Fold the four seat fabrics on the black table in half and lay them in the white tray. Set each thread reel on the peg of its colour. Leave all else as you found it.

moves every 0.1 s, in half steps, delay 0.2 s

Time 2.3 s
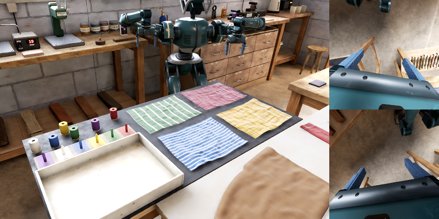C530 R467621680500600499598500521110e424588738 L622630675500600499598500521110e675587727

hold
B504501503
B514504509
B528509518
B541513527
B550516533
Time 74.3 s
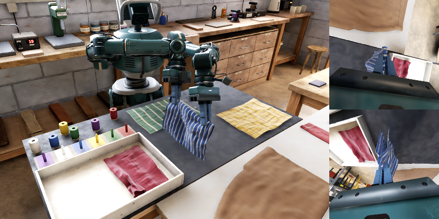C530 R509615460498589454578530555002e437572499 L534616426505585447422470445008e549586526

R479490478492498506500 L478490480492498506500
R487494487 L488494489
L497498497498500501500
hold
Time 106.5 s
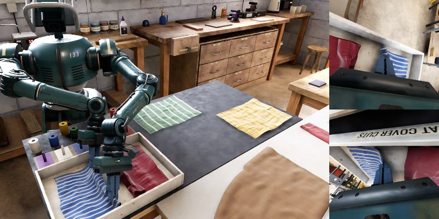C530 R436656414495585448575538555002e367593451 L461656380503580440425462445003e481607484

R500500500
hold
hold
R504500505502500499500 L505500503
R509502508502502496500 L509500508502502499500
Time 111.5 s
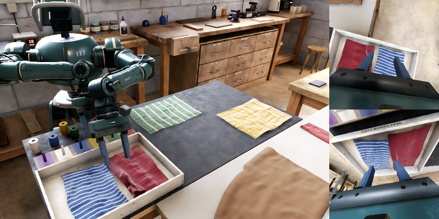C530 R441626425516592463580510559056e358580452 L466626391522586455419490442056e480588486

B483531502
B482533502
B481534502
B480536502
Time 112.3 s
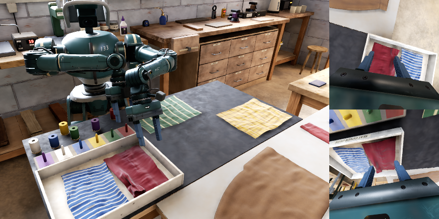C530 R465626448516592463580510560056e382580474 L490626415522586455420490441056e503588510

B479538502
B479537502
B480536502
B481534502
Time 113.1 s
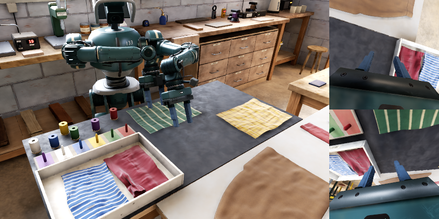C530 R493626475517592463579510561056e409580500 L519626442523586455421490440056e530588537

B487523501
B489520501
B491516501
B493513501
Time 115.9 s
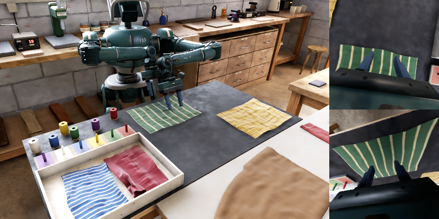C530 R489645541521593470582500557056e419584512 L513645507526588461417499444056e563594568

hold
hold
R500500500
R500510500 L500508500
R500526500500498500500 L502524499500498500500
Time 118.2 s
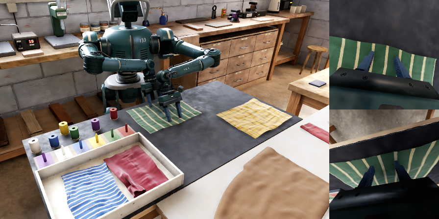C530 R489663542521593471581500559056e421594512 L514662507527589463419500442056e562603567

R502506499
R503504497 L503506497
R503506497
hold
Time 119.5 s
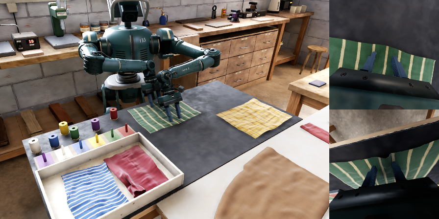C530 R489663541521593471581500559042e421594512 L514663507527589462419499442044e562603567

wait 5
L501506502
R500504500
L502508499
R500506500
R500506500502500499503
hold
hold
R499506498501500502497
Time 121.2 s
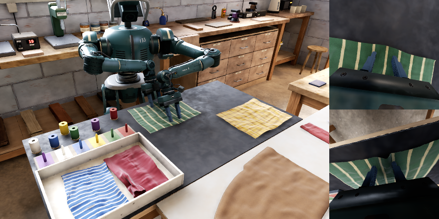C530 R489663541522593471581500559042e421594512 L514663507527589462419499442044e562603567

hold
hold
hold
hold
hold
hold
hold
hold
hold
R500504500
hold
R500506500
L501506502
hold
L502508499
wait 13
R500506500500500500493 L501506502503500500490
L501508502503500500490
R500506500500500500490 L502508499500500500500
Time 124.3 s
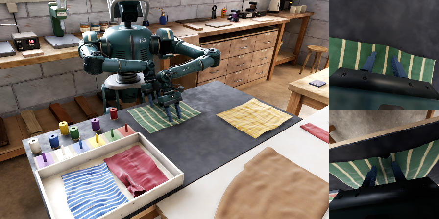C530 R489663541522593471581500559042e421594512 L514663507527589462419500442044e562603567

L503508500500500500503
R500506500503500500503 L503508500500500500495
hold
hold
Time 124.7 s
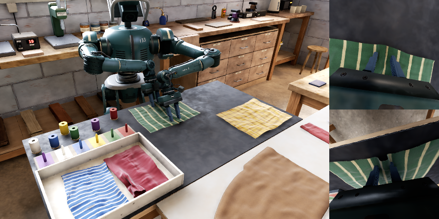C530 R489663541522593470581500559029e421594512 L514663507527589462419499442037e562603567

hold
R500506500500500500490 L500508500503500500492
R500506500500500500490
hold
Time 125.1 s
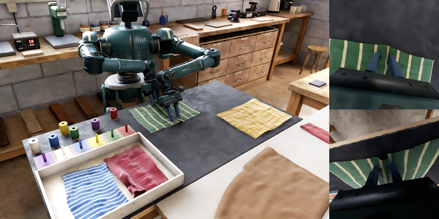C530 R489663542522593471581499559031e421594512 L514663507527588462419500442026e562603567

R500506500501500502503
R500506500501500502495 L501508502501500502494
R500506500500500500490
R500506500500500500495
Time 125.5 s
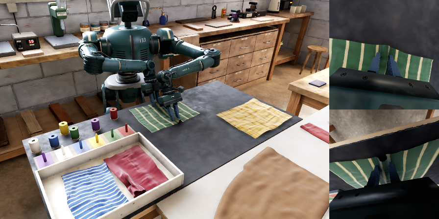C530 R489663542522593471581500559025e421594512 L514663507527589462419500442018e562603567

R500506500501500502504
R500504500501500502495 L503510500500500500493
R499506498500500500491
R500506500502500499494 L501508502
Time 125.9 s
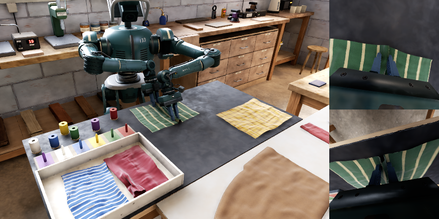C530 R489663542521593471581500559017e421594512 L514663507526589462419499442013e562603567

R500506500503500500503
R500506500501500502504 L500508500503498500495
hold
hold
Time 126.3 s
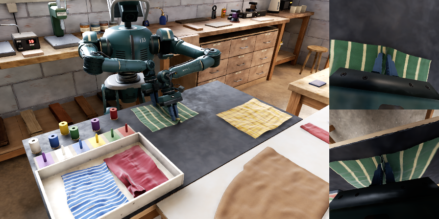C530 R489663542522593471581499559012e421594512 L514663507527589462419499442010e562603567

hold
R499506498500500500495 L500508500500500500495
hold
R500504500
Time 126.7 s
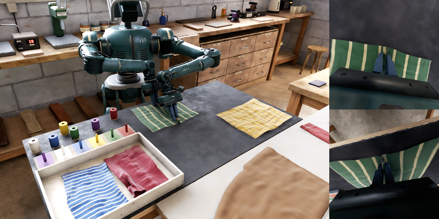C530 R489663541522593471581500559003e421594512 L514663507527589462419500441007e562603567

R500506500
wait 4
R500504500
R500504500501500502500
L500508500503500500500
L500506500
R500502500
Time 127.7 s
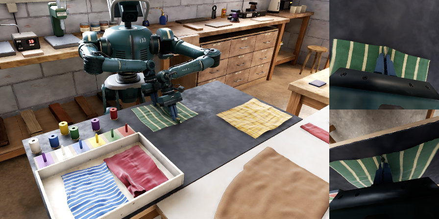C530 R489663541521593471581500559002e421594512 L514663507527588462419500441005e562603567

R500500500 L500504500501502502490
R500488500 L500492500
R500476500 L503480500501500502500
R500470500 L504474499
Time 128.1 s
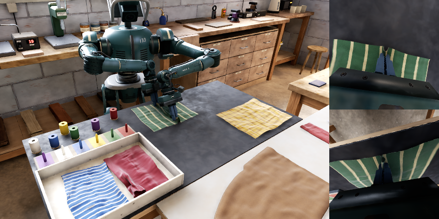C530 R489663541521593471581500559002e421594512 L514662507526589463418500442003e562603567

R500470500 L502470499
R499470498 L499470498
R500468500 L500468500
R500464500 L500464500
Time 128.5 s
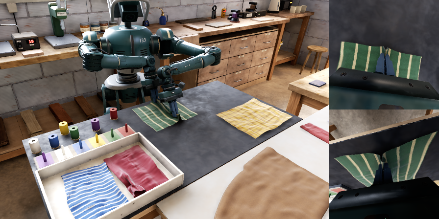C530 R489657541521593471581500559002e420591512 L514656507526589463419500442002e562600568

R500458500 L500458500
R500456500 L499454498
R502456499 L499454498
R502456499 L502456499
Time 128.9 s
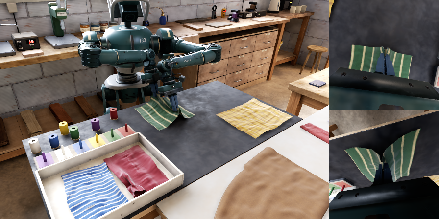C530 R489648541521593471581500559002e419586512 L514648507526589463419500442002e563597568

R499454498 L502456499
R500448500 L500450500e498472501
R502442499 L499442498e494464499
R502442499 L502440499
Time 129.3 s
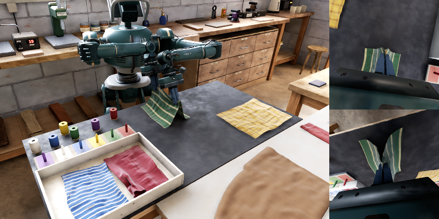C530 R489638541522593471581499559002e418581513 L514638507526589463419500442002e563592568

R499442498 L502440499
R499440498 L502440499
R500444497500500503500 L499444496
R500466484497500505500 L499466483497498503500
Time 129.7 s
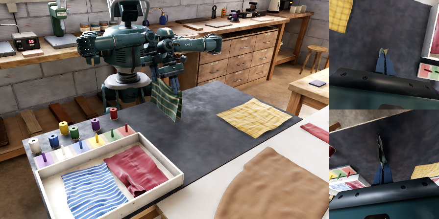C530 R489624541522593471581499559002e416575514 L514624507526589463419500442002e562585568

R499488467495500507500 L497488466495498507500
R496498454494500508500 L497498453492500509500
R495498447491500510500 L496498449491500510500
R494496443489500512500 L497496443489500512500
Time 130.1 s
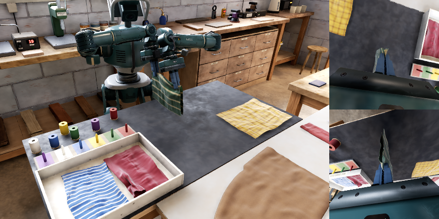C530 R489618536518593469581504559002e416571515 L514618502524589461419496441002e560582567

R494496437490500513500 L494496437490500513500
R492494431490498513500 L493496433489498515500
R492494428489498515500 L495496429487498513500
R494494427487500516500 L495496426486498514500
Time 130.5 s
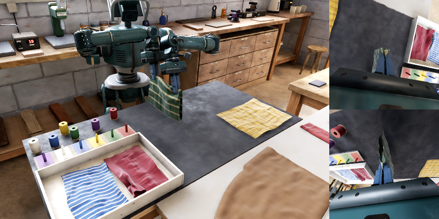C530 R488617523509592463580516558002e414570515 L513617489515588455420484442002e558584564

R494496424487500516500 L494496424487498516500e479506481
R493496423487498516500 L494496424487500516500
R492494421487498516500 L493492423484500516500
R493494423487498516500 L493494423484498516500
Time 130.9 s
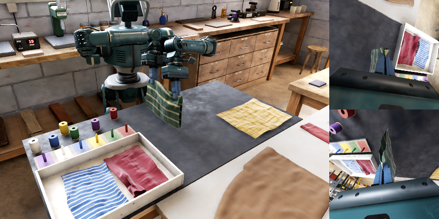C530 R486616506499589455577530557002e414569515 L512616472506585448424470443002e553587560

R494494424487498516500 L494496424487498516500
R493494425486498514500 L494496427487498516500
R494494427487500513500 L495494429486498514500
R495496431489500515500 L495496431487498513500
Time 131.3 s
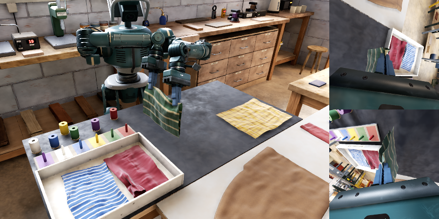C530 R484615489489584447571544554002e416569516 L510615455497580440429456445002e546589554

R496496436489498515500 L494496437489500512500
R495496441489498512500 L494496443489500512500
R495496447491498510500 L495494447491498510500
R496498454492498509500 L496496451492498509500
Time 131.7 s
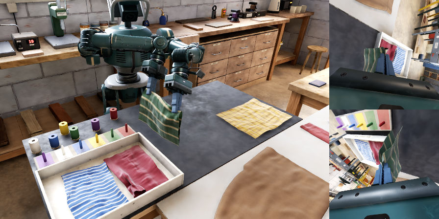C530 R483614474480577440566556551002e419570517 L509614441489574433434445449002e537592548

R496498461494500508500 L498496460494498508500
R498498476495500504500 L499498477
L501500494498500501500
L500500500498500501500
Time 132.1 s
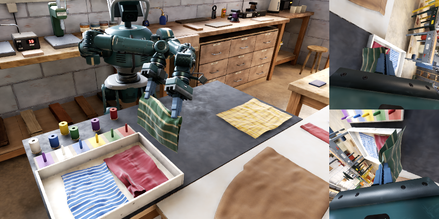C530 R482613465476573436562563548002e422571517 L508613431485569430438438452002e524591544

hold
L500500500
hold
hold
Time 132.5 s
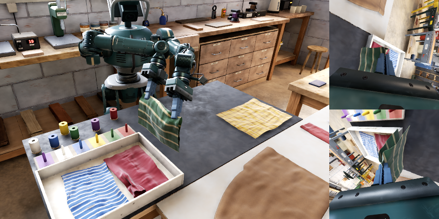C530 R482613464476572435562563548002e423571517 L508613431485569429439437452002e523591543

hold
hold
B502497500
B504494500
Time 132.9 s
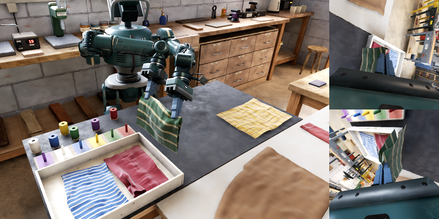C530 R482613464476572435562563548002e423571517 L508613431485569429439437452002e523591543

B506490499
B507486499
B509482499
B512479499
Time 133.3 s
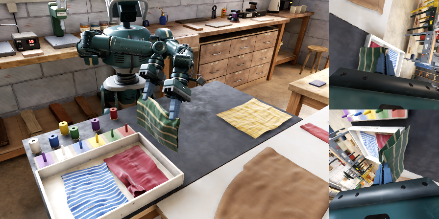C530 R480613462476572435562563547002e421571515 L506613428485569429439437452002e521591541

B514476498
B515473498
B516471498
B518469498
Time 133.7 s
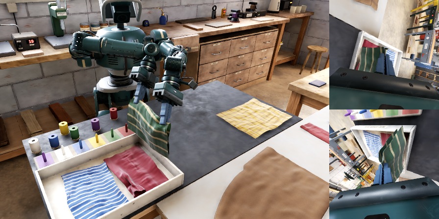C530 R471613453476572435562563547002e413571508 L497613420484569429438437452002e514591533

B519467498
B520465498
B520463497
B521462497
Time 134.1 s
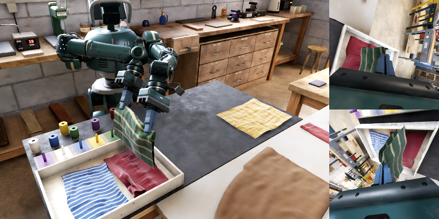C530 R459613442475572436562563547002e402571497 L485613408484569429438437453002e502591522

B521462498
B522462498
B521462497
B521463497
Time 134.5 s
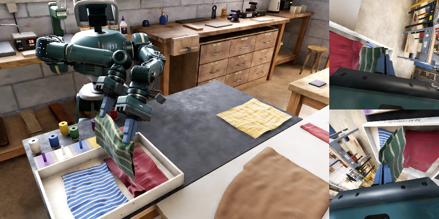C530 R444613428475572436563563546002e388571484 L470613394484569429438437453002e488591507

B520464498
B520465498
B519467498
B517469498
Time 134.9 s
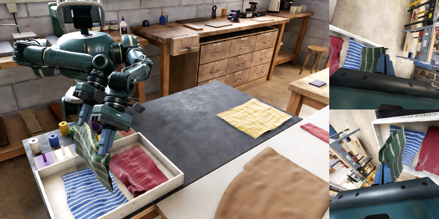C530 R430613414474573436563563546002e374571470 L455613380483569430437437454002e475591493

B516471498
B515474498
B513477498
B511480499
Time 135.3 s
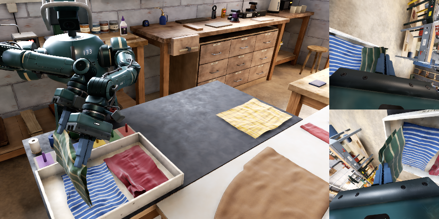C530 R418613403474572436563563546002e362571459 L443613369483569430437437454002e463591482

B509484499
B507488499
B505491500
B503494500
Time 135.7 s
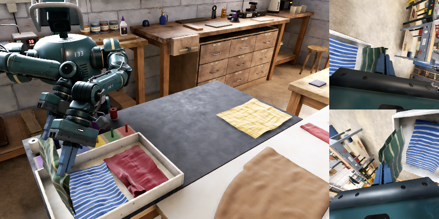C530 R411613396474573436563563545002e354571452 L435613362482569430437437454002e455591474

hold
hold
hold
hold
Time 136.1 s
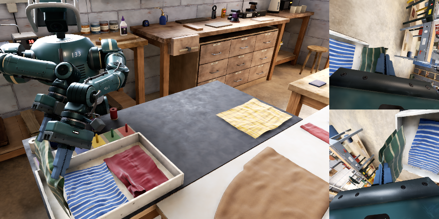C530 R409613395474573436563563545002e351571450 L434613360482569430437437454002e453591472

hold
hold
hold
hold
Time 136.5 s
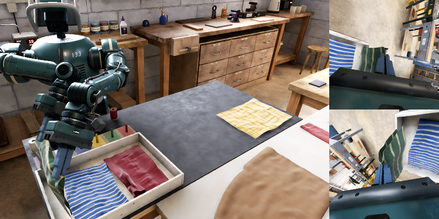C530 R409613395474572436563563545002e352571450 L434613360482569430437437454002e453591472

hold
hold
R496522493497498503500 L496518493497498503500
R493542485495498507500 L494536487494498505500
R494544487 L494542489494500505500
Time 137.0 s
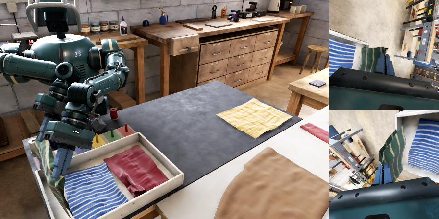C530 R409613395474572436563563545002e352571450 L434613360482569429437437454002e453591472

R499536496498500501500 L499534496
R500534500 L500532500
R500532500 L497532500
R504526505502500499500 L505526503502500496500
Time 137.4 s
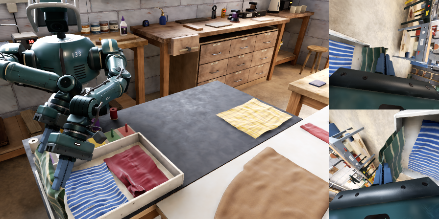C530 R408623393472570434561566544002e352575449 L433622358481566427439434456002e454597472

R510518509502500496500 L512520508503500495500
R515516511503500495500 L515516511505500496500
R516516510503500495500 L515516511505500496500
R517514512505500493500 L516512513505500493500
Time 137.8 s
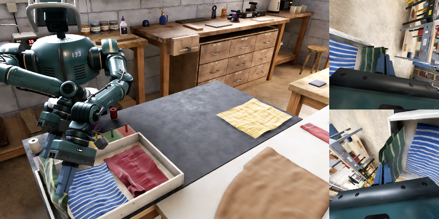C530 R409628394474571435562564545002e352578448 L434627360483568428437436455002e456600472

R517510514506500492500 L520510515505500493500
R518508516506500492500 L522510513505500493500
R520510515505500493500 L519512513505500493500
R520512515503500495500 L520512515505500493500
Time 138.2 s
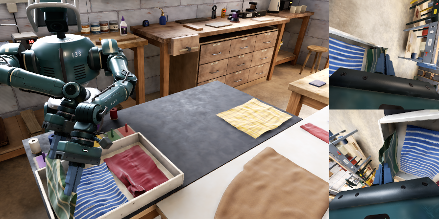C530 R413631396477575438566559547002e354579448 L438630362486571431435441453002e460601473

R521514516503500495500 L521512516505500493500
R523514515505500493500 L524514516505500493500
R523514515505500493500 L523514515503500495500
R521516516503500495500 L521516516503500495500
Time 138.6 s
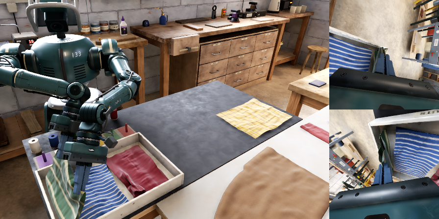C530 R418634400481578440568554549002e356581449 L443633366490574433432446451002e464601475

R523518518503500495500 L521518516503500495500
R523520518505500496500 L524520516503500495500
R523520518505500496500 L524522516505500496500e523498512
R523522515503500495500 L521522516506500495500e517500512
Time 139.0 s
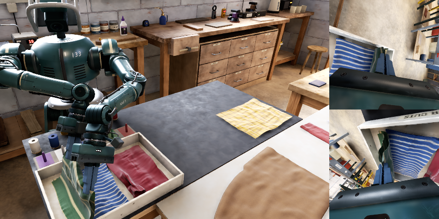C530 R423637403484580443570550551002e358583449 L448636369493576435430450449002e469603477

R520522515503500495500 L520520515505500493500e514504507
R520522515505500493500 L520522515503500495500
R520522515505500493500 L520522515503500495500
R519522513503500495500 L519524513503500495500
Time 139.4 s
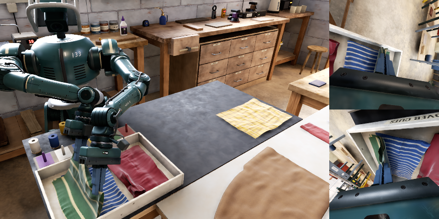C530 R427642407487583445572546552002e362586450 L452641373496578438428455448002e473604479

R519522513503500495500 L517524512503500495500
R519522513 L519522513505500496500
R519524513503498495500 L519522513505500496500
R520530515503500495500 L520528515503500495500
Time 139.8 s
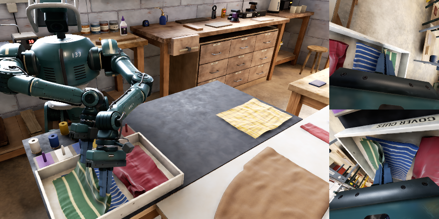C530 R432647410490585448574541553002e364589451 L457646376499580440426459447002e476606481

R523532518505500493500 L523534518503500495500
R524530519505500493500 L525532518505500493500
R520524515505500493500 L522522513505500493500
R512512508 L512512508
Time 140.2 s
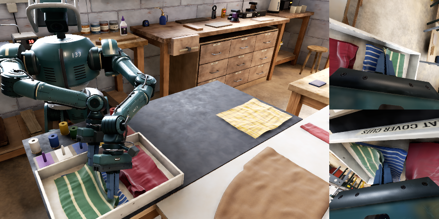C530 R436653413494586450575537555002e367593452 L461653379502582442425463445002e479608483

hold
hold
hold
hold
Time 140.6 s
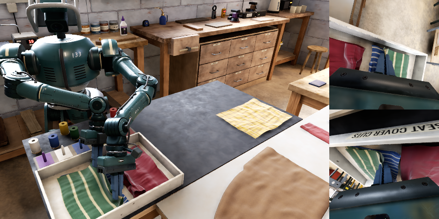C530 R439656415496587451576534555002e368595453 L464655381504583444424466445002e480609484

R500500500500500500510 L500500500500500500510
R500500500500500500513 L500500500500500500513
R500498500
R500498500500500500510 L500500500500500500510
R501498502
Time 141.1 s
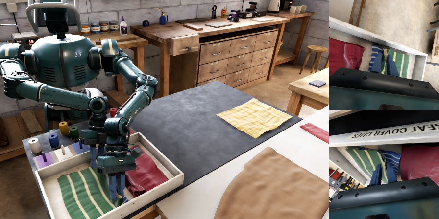C530 R439656415496587451576534555015e368595453 L464655381504583444424466445015e480609484

R501498502500500500510 L501498502500500500510
R501498502
R503498503 L503496503
R512496508 L510496509
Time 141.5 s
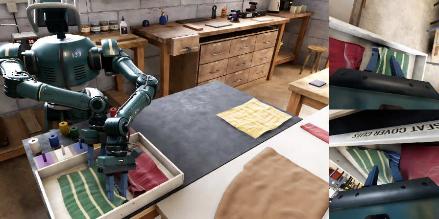C530 R439655415496587451576534555034e368595453 L464655381504583444424466445034e481609484

R520494515502500499500 L520494515500500497500
R520488517 L523488518502500496500
R516478516503500497500 L516478516
R507462512503500495500 L507462512503500497500
